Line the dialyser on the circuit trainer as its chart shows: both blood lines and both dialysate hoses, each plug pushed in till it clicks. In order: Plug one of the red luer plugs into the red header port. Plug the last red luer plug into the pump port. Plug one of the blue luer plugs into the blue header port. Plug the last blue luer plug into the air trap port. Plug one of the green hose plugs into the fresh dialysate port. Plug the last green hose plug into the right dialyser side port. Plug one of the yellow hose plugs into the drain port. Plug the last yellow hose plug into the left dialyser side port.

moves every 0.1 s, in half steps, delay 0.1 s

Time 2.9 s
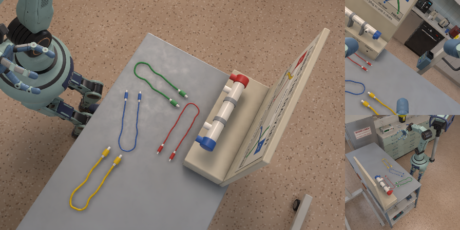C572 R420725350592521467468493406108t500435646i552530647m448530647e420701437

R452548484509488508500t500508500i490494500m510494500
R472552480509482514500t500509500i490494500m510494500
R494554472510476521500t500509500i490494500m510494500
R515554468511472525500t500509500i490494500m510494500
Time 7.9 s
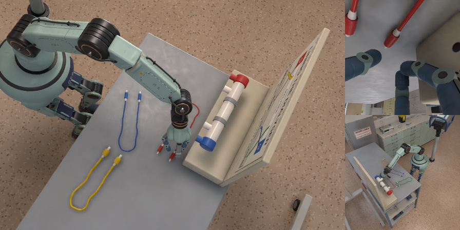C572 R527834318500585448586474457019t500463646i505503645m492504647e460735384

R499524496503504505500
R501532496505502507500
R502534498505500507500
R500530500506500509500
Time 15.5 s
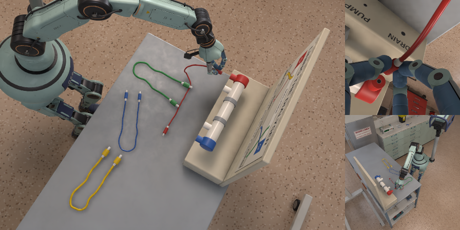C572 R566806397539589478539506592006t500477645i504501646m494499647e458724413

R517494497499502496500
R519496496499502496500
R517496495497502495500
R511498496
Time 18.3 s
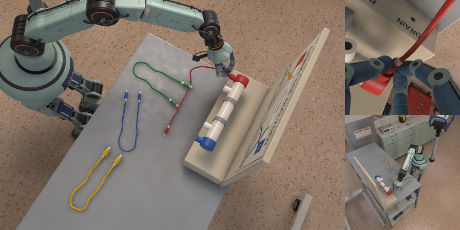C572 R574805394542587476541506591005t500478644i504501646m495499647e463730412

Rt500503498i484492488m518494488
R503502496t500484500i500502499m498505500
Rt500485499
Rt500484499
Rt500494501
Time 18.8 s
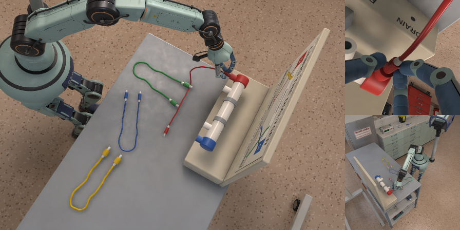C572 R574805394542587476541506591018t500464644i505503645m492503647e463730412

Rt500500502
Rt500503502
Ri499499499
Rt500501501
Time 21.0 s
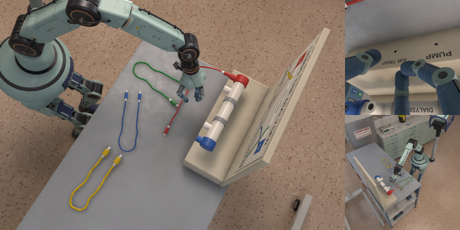C572 R542812366519592465597487519019t500462647i505503645m491504647e452719404

R457544452498550510500
R457548452496548511500
R457550452495546513500
R459552454495544515500
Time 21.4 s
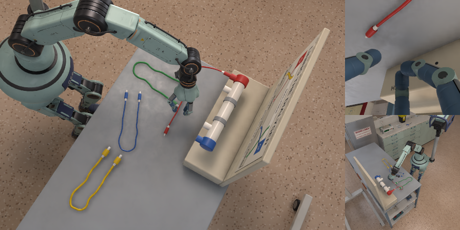C572 R532822355498592461598494481019t500462647i505503645m491504647e458725399

R462554459495538513500
R471548471496524511500
R481538484498512508500
R491520494499504504500
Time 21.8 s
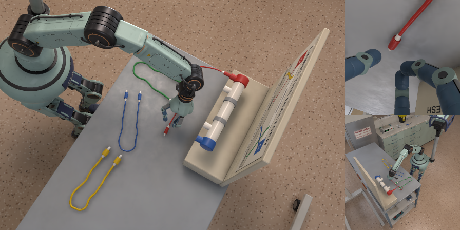C572 R523833347478590462589503455019t500462647i505503645m491504647e464735394

hold
R500500500
hold
R500502500
R497508495502498500500
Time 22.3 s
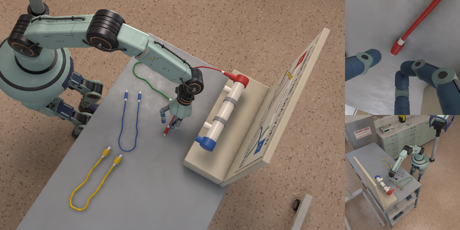C572 R522836346476589462588504454019t500462647i505503645m491504647e465737393

R495514493502494500500
R495520493502492500500
R497524495500492498500
R496524497500492498500
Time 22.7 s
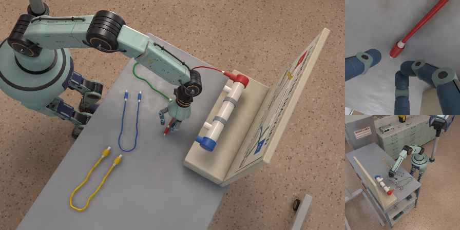C572 R521838345477590462590505457019t500462647i505503645m491504647e465737393

R498524498502492498500
R500524498502494500500
R500522500500496500500
R500516500
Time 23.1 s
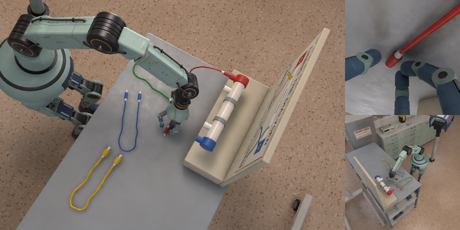C572 R521844344479590462592505462019t500462647i505503645m491504647e465739392

R500510500500498500500
R500506500
hold
Ri498499499
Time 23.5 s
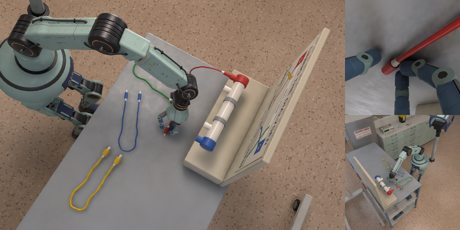C572 R521846344480590461593505463019t500462647i505503645m491504647e466740392

hold
Rt500505500i499500502m505498499
hold
R500502500t500505500i499500502
Rt500505500
Rt500505500
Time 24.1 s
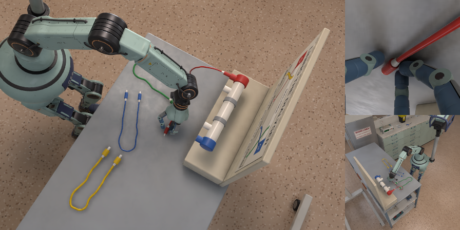C572 R521846345480590461593504463015t500467647i504502646m491504648e466739392

Rt500505500
Rt500505500
Rt500505500
Rt500505498i494497497m511496494
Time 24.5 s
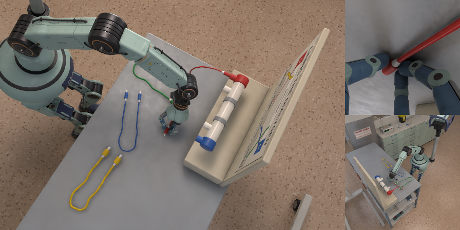C572 R521846345480590461593504463011t500473647i503501646m491503648e466739392

Rt500516493i481489486m524488483
Rt500525487i471483473m534482470
Rt500527485i468482468m537481466
Rt500527485i468482468m537482466
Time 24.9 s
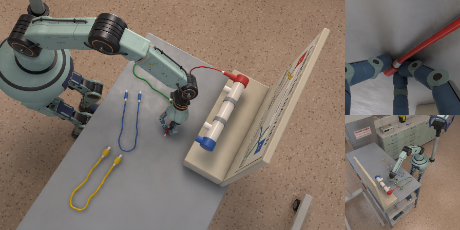C572 R521846344480590461593505463006t500477646i502501645m493501647e466740392

Rt500524488i470484472m534484470
Rt500518492i476487480m528488478
R502498500t500521490i473485476m531486474
R505480503499500496500t500524488i470484472m534484470
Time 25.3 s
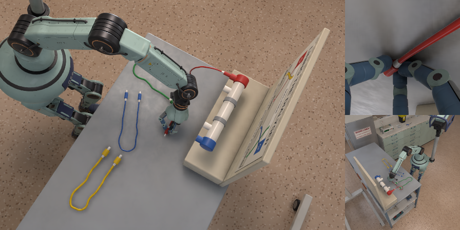C572 R521846344480590461593505463006t500477645i503501645m493500647e466740392

R512462511499494494500t500523488i471484473m533485471
R527454528502478490500t500518491i476487480m528487478
R540456543504462489500
R543468548504450491500
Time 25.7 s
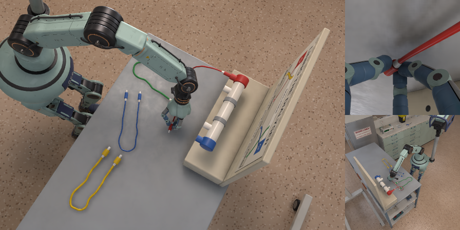C572 R526839349490591460597499474006t500477645i503501645m493500647e463734394

R538480545503444495500t500520491i474486478m530487476
R536488544503444495500
R532492542501444496500t500522489i471484474m533485472
R530496543498442498500t500525486i469483470m535483468
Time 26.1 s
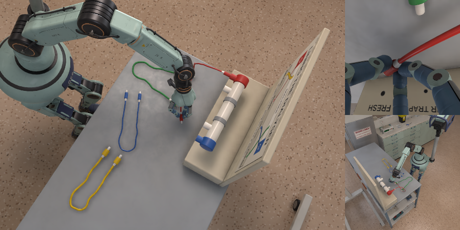C572 R536834359513592463598495520006t500477645i502501645m493500647e459726400

R530498543498442498500t500523488i471484474m533485472
R530502543496444497500t500525487i469483470m535484468
R530504541494444499500t500526486i468482468m536483466
R530504541492444500500
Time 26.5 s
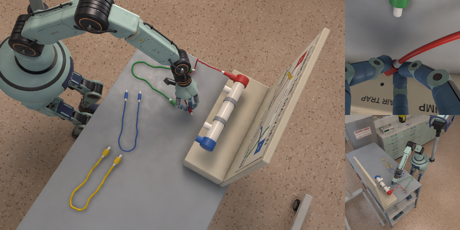C572 R542835368527591468583495555005t500477645i502501645m493500647e457724402

R530508541490446500500
R533512536488448498500
R539516529488454498500
R538518514490470498500
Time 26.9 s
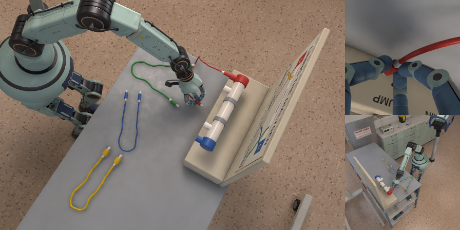C572 R550836376539588474555500584005t500477645i502501645m493500647e458725404

R533516501495486497500t500524488i470483472m534484470
R521508496t500518492i476487480m528488478
R507502497
hold
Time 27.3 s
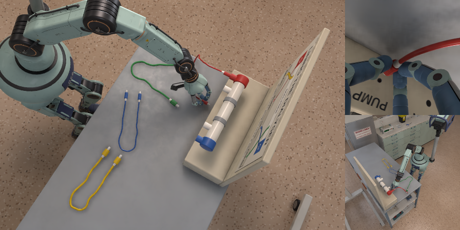C572 R556839377543587475546503589006t500477645i502501645m493500647e462730404

hold
R505496497500498498500
R509494496499498496500
R509494494497498495500
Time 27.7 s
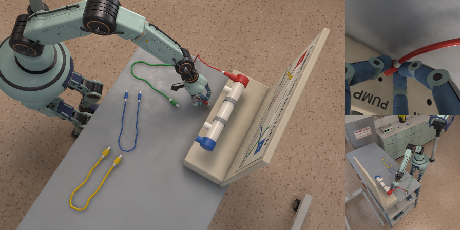C572 R556839376544587476545502589006t500477645i502501645m493500647e462730403

R509496496
R507498495498500498500
R507498495
R507500495
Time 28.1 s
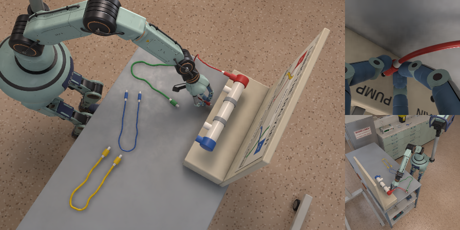C572 R558838375546585475545503589006t500477645i502501645m493500647e462730403

R509500496
R509500496
R509500496
R507500495
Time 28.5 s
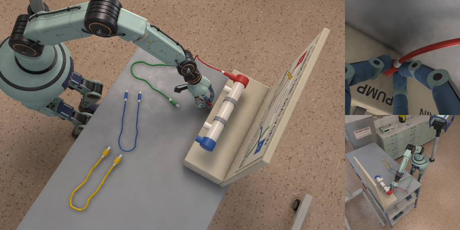C572 R560838374546585475545503589006t500477645i503501645m493500647e463731403

Rt500521489i473485476m531486474
Rt500524487i470484472m534484470
Rt500526485i468482468m536483466
Rt500526486
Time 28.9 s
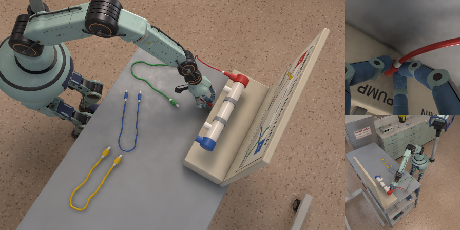C572 R560838374546585475545503589005t500477645i502501645m493500647e463732402

R507500497
R511500494
R514498493
R516500491
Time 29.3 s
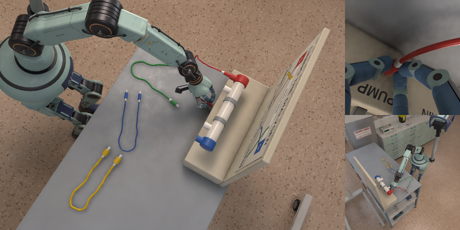C572 R561838374545585475545503589005t500478645i503501645m493500647e464732402

R519502490
R516502491
R514500493
hold
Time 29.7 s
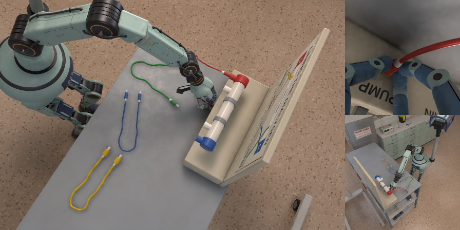C572 R562838373545586474545503589005t500478645i503501645m494500647e464733402

R509502496
R504502499
R504502499
hold
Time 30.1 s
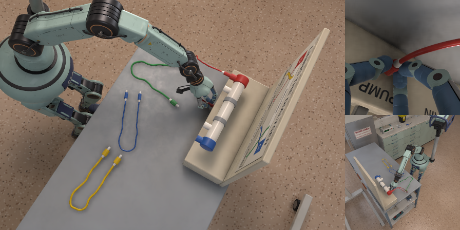C572 R562838373545585474545503589005t500478645i503501645m494500647e464733402

hold
Rt500522488i470484471m533485470
Rt500487500i501501499m500504500
Rt500486499
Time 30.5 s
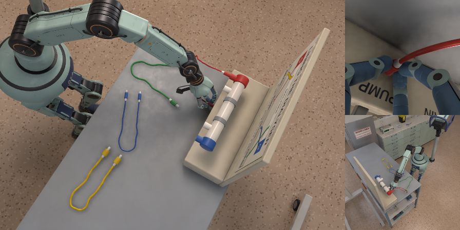C572 R562838373545585474545503589006t500477645i503501645m493500647e464733402

Rt500486499m500504500
Rt500488500i499501499
Rt500496502
Rt500501502
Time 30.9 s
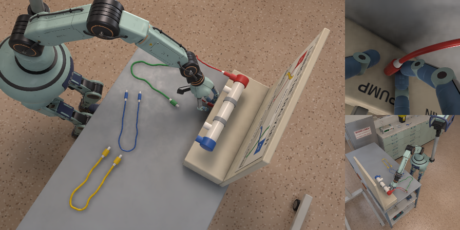C572 R563838373546585475545503589021t500460644i505503645m492504647e464733402

Rt500503502
hold
hold
hold
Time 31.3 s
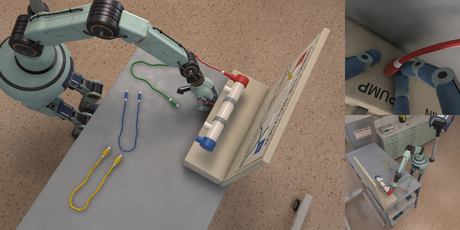C572 R563838373546585475545503589019t500462647i505503645m492504647e464733402

hold
hold
hold
R498498502
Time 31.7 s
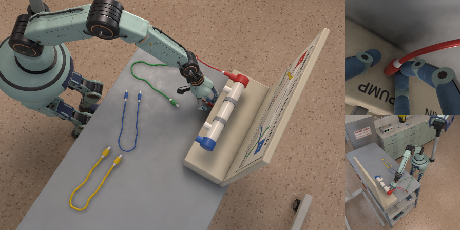C572 R563838373546585475545503589019t500462647i505503645m492504647e464733402

R484486507
R467470511500498502500
R445460517495488503500
R426458521491478504500
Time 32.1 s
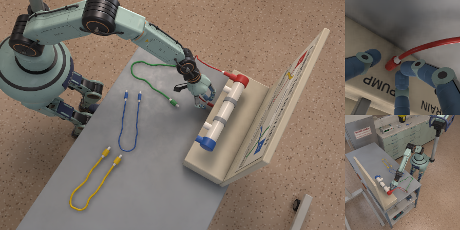C572 R556832375546585475541504591019t500462647i505503645m492504647e459726403

R423466516485468503500
R430480512481460502500
R437490507482456500500
R442492504484454501500
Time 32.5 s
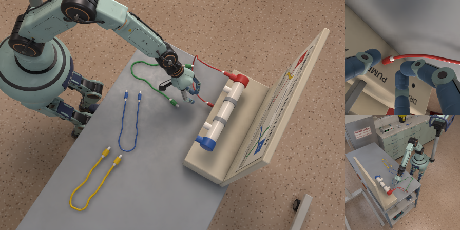C572 R542827378551583477518515597019t500462647i505503645m492504647e449716405

R444496505485454501500
R446498503488456499500
R447500501490456500500
R445502501491454502500
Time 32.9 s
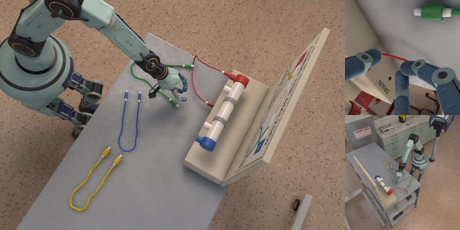C572 R531825379558581487485526596019t500462647i505503645m492504647e440709403

R443504500493452503500
R443506500495452503500
R441506498497450505500
R440506495498448508500
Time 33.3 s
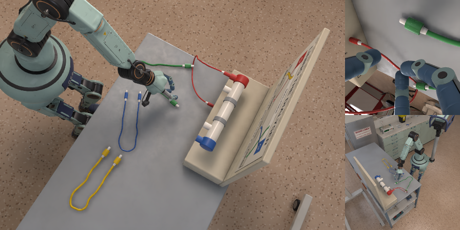C572 R518826379558581505452530582019t500462647i505503645m492504647e434706400

R440506495498448508500
R442506496500448510500
R444508494501446513500
R444510492501446515500
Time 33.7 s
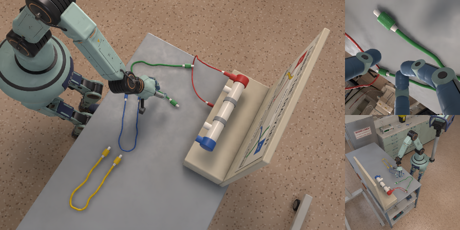C572 R505827379547585525422526557019t500462647i505503645m492504647e431705396

R446512493501446516500
R448514493500448518500
R450518494502450521500
R454522494504456521500
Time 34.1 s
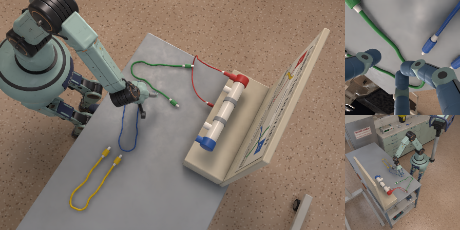C572 R490830379519589541402513517019t500462647i505503645m492504647e434709389

R468526495505470517500
R480528498503484513500
R490518500
R498506500500498502500
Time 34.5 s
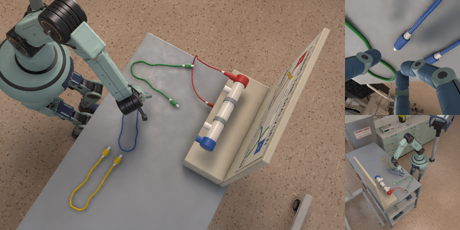C572 R485835378504589546400504503019t500462647i505503645m492504647e438712386

hold
hold
R502514498
R502528498
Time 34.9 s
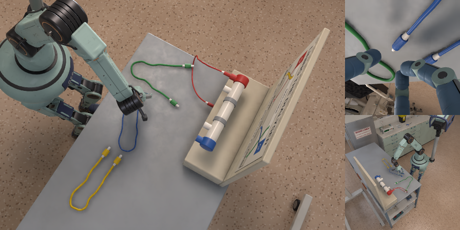C572 R485836378504589545400503502019t500462647i505503645m492504647e439713386

R502532498
R500530500
R500528500500502500500
R500526500
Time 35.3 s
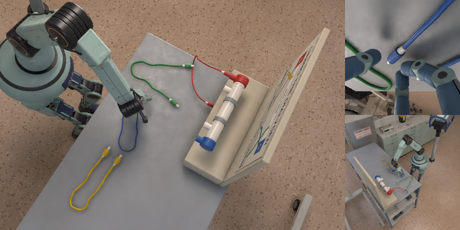C572 R485842378504589545400503502019t500462647i505503645m492504647e442716384

R500522498
R500518500
R500510500
hold
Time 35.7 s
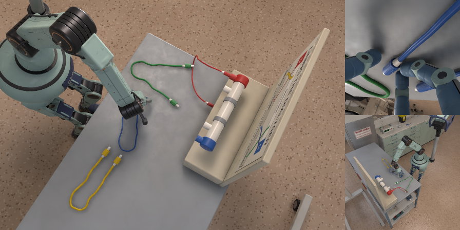C572 R485846378504589545400503503019t500463646i504503644m491504647e444719382

hold
Rt500505500i499500502m505498499
hold
hold
R500504502t500505500
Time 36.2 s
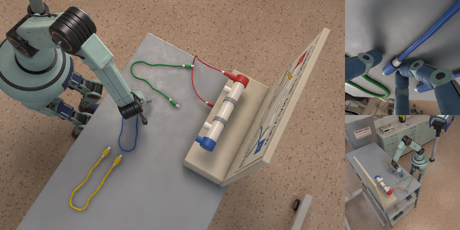C572 R485846377505589545400504503016t500466647i503502645m491504648e444719382

Rt500505500
Rt500505500
R500504502t500505500
Rt500505500
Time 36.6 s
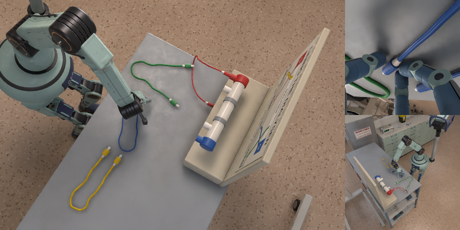C572 R485846377505589545400504503013t500469647i503502646m491504649e444719382

Rt500506500
Rt500506500i500500501
Rt500506500
Rt500506498i495497497m511495494
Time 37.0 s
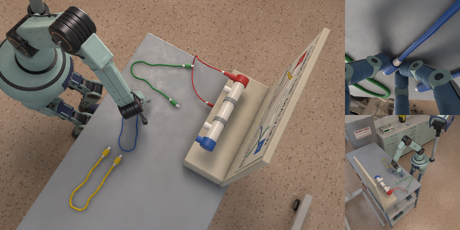C572 R485846378505589545400504503010t500474647i503502646m491504649e444719382

Rt500517492i482489486m525487483
Rt500526486i471483473m535481469
Rt500528484i468482468m537481464
hold
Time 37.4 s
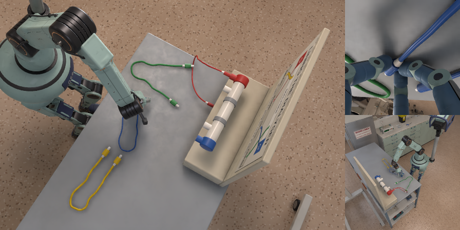C572 R485846378505589545400504503006t500478646i503501645m493501647e444719382

Rm537482465
hold
hold
hold
R503482496496500497500
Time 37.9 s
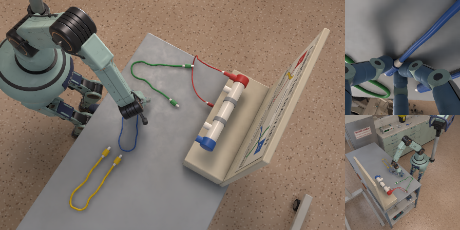C572 R485846378505589545400504503005t500478645i502501645m493501647e444719382

R510462490493502492500
R521450478493518484500t500522489i473485476m532485473
R531450470493534476500t500519491i476487480m529487477
R535460469491542474500
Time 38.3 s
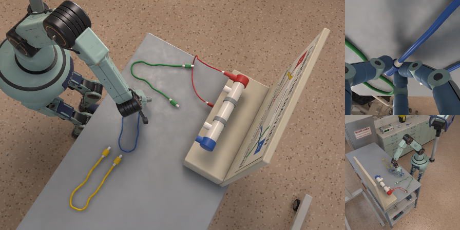C572 R489838374516590540402513512005t500478645i503501645m493501647e437712385

R533468470491548476500
R531474472492550478500t500522489i473485476m532485473
R530476474492548480500t500524487i471483472m534483469
R531476472489548483500t500527485i468482468m537482465
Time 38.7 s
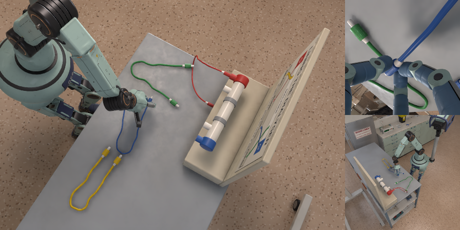C572 R496832368541587526413529540005t500478645i503501645m493501647e432708388

R531476472489550485500
R532476474490550488500
R532476474490548490500
R530476474491548494500
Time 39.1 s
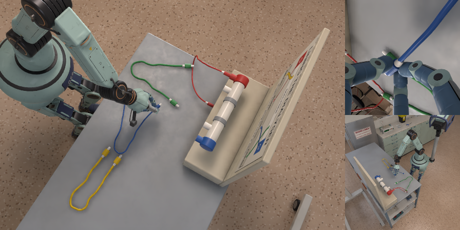C572 R503827361555583502437541566005t500479645i502501645m493501647e428704394

R530476474495546495500
R530476476499544496500
R530478476500544498500t500524487i471483472m534483469
R530476476505542497500t500519491i476486480m529486477
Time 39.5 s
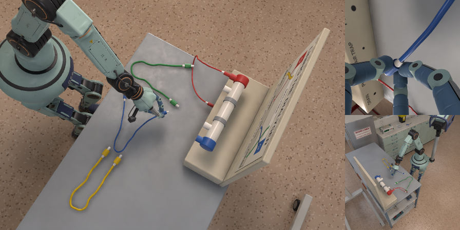C572 R509822354555581479464546581005t500479645i502501645m493501647e428703398

R530476474507542497500
R528476473511542498500t500519491
R528474473515542499500
R530474474521542498500
